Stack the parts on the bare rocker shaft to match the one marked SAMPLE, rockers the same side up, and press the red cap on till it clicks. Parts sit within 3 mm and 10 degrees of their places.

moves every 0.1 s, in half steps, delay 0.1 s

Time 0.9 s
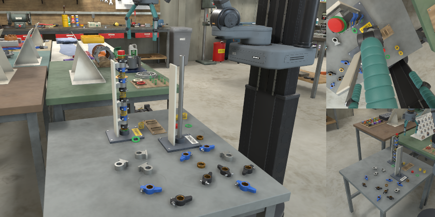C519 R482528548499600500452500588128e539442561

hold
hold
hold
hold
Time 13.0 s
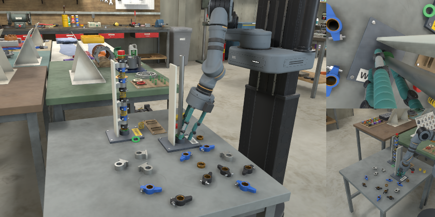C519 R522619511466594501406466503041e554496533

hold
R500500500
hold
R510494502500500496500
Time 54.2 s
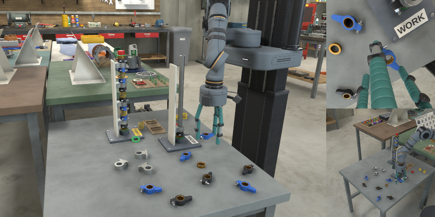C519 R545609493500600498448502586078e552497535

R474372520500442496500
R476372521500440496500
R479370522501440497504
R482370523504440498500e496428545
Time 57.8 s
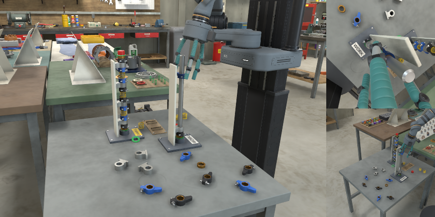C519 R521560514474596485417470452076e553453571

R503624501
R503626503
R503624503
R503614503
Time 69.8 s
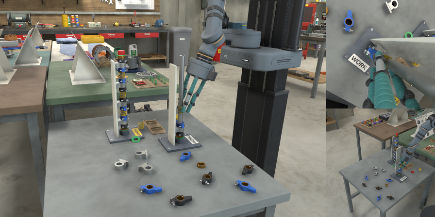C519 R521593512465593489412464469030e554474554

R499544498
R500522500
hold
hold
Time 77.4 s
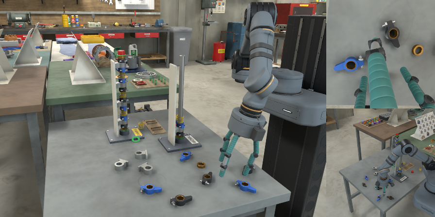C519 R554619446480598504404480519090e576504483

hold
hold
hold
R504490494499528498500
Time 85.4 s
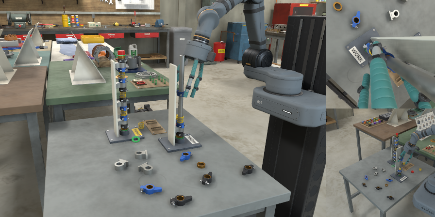C519 R520578514471594483419466451075e588480550

R506576504
R506552504
R506526504
hold
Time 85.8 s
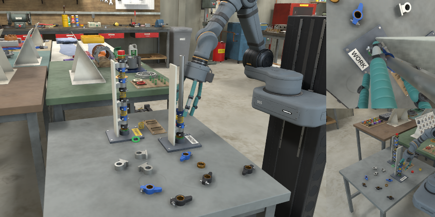C519 R520596514471594483419467451075e579484546

hold
R504504505501500497521
hold
hold
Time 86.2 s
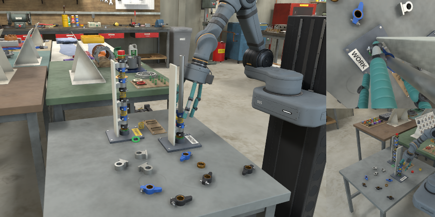C519 R521597514472595483419467451077e578485546

R500498500
hold
hold
R501496502
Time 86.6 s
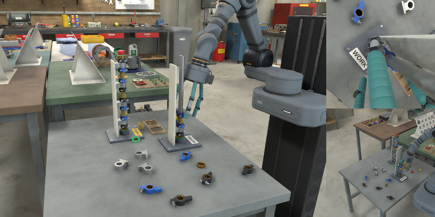C519 R521597515473595484419468451096e578485546

R511476504503500497500
R525456509505500491500
R545464513507502486500
R557488510510506483460
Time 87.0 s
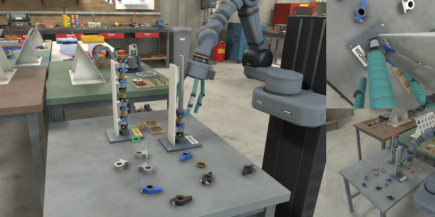C519 R524592516475596485418471450096e582483547

R554516479510524483460e497510473
R542536441508542483460
R526546408505560487461
R505548387502574490500
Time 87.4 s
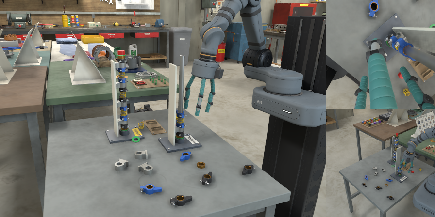C519 R535594511486599495408485465084e582483542

R479546385501572493500
R452542394499560494500
R423536407497550493500
R402532414496544495500
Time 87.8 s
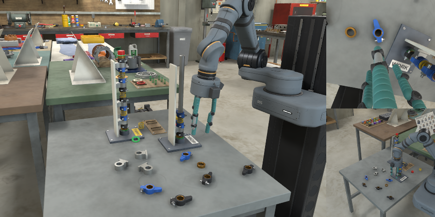C519 R531604487492600503401492515052e567493519

R392528420495538498500
R391526423495532498500
R391522425495530498500
R396520430496528500500e426576440
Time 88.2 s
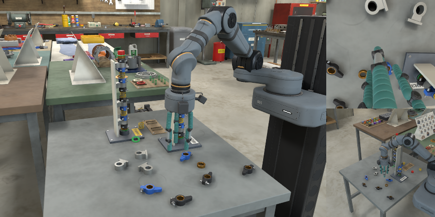C519 R509610468498600502410497544052e547508503

R414518441496522502500
R436512458496516502500
R463504479496510502500
R485500496
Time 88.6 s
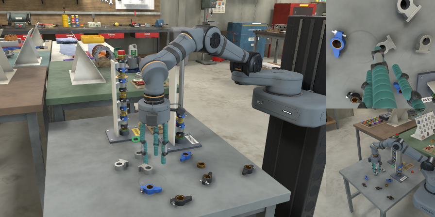C519 R491614455501600501419500559052e533522490

R496498502
hold
hold
hold
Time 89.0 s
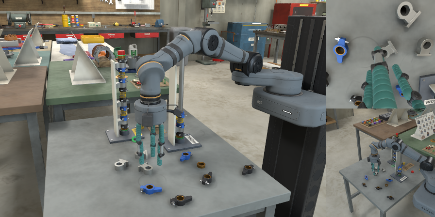C519 R489614454500600500420500560052e533523490

R498498501
hold
hold
hold
R499522498
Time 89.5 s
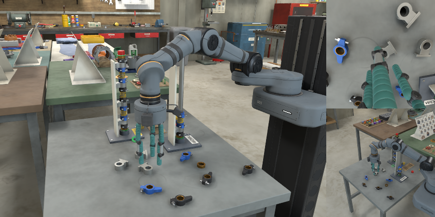C519 R489614454500600500420500560052e532523490

R501542497
R501546497
R500538500
R500528500
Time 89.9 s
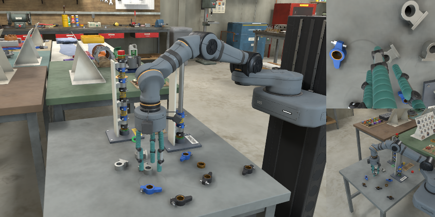C519 R489621454500600500420500560052e532527489

R500518500501500502484
hold
hold
hold
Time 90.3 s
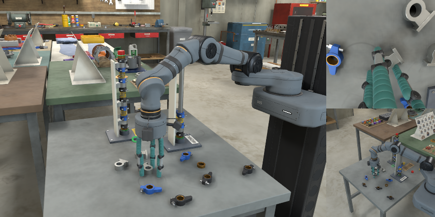C519 R489625454500600501420499560048e531529488

R500500500
hold
R500494500500500500493
R501466502
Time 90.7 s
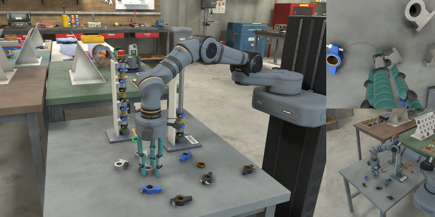C519 R489625454500600500420499560038e531529488

R502432506500498500500
R510402518499490498500
R518384531501480497504
R524376544502474499500
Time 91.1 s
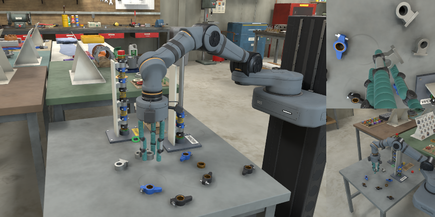C519 R491608456499600499417500556038e534520491

R527376552502472499500e537428550
R528378555501470497500
R529380557501468497500
R530382559503466497500
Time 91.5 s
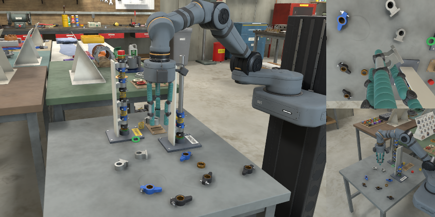C519 R496581467499600499407499536038e542503503

R533384562503464497500
R534386564503462497500
R536388567504462498500
R536390569504460498500
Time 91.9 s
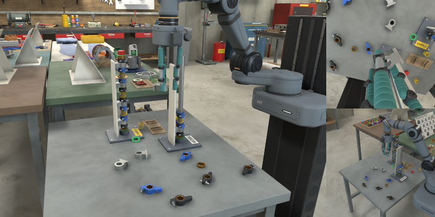C519 R503555481499600499400499509038e552490513

R541396574503456497500
R545408579503452497500
R546426582503450497500
R540454578503456497500
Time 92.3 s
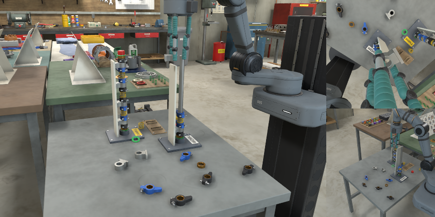C519 R513533498499600499403499474038e561483522

R528478564501464497500
R514494538502480499500
R506500513502494499500
hold
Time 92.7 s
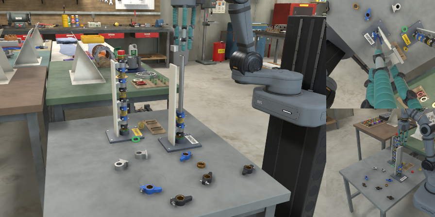C519 R518529510499600499411499454038e568480529

hold
hold
hold
hold
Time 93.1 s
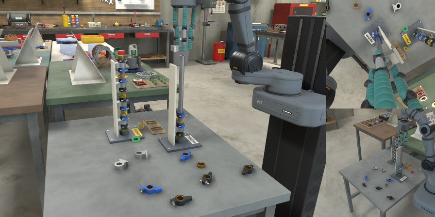C519 R518529509500600500411500454038e567480529

R504506509500494500500
R511512519500490500500
R512512519500490500500
R507510512500494500500
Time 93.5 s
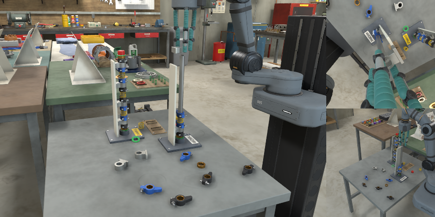C519 R519531512500600500413500450038e569480531

R503512503
R501514502
R501520502
R500530500
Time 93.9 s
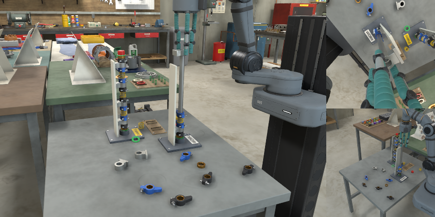C519 R520534513500600500414500448038e571479533

R498548501e506502515
R498560501
R499556503492498512500
R501544502486498523500
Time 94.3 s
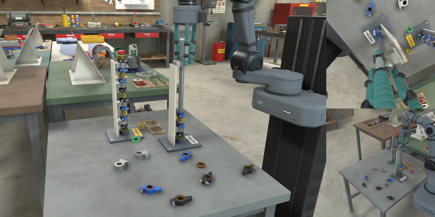C519 R520545513499600500415499448038e573479536

R501536502480500530500
R501542502480500528500
R501558502484500524500
R498572501489500520500
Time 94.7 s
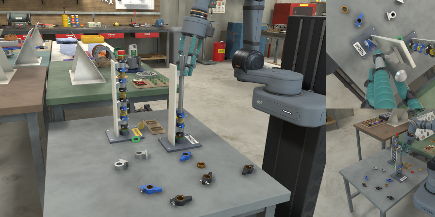C519 R520555513476596485418472450038e590478546

R498596501493500509500
R498616501
R498614501
R500596500
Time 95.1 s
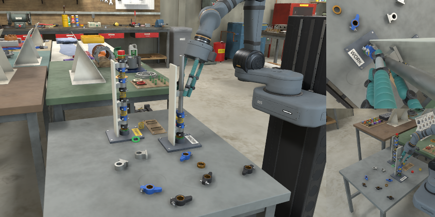C519 R520577513469593481420464452038e591478548

R500568500
R501546502e468510496
R501522502
hold
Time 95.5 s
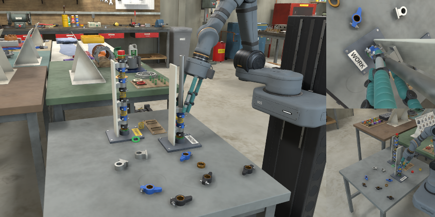C519 R520591513470594482420465451038e580479544

R500500500500500500500
hold
hold
R500500500500500500512
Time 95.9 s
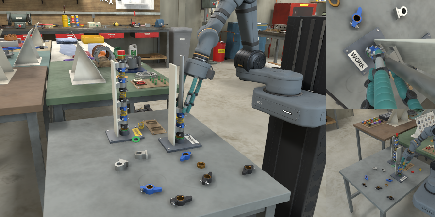C519 R520591513470593482420464451038e579480544

hold
hold
hold
R505498502
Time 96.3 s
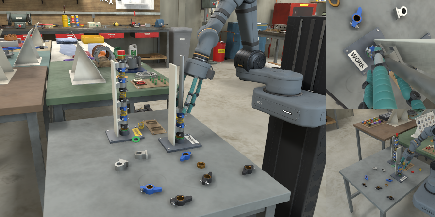C519 R520591513470593482420464451050e579480544

R525486509505500491500
R547474517509502485500
R559478510510506483500e532494514
R564494492510514483540e517498504
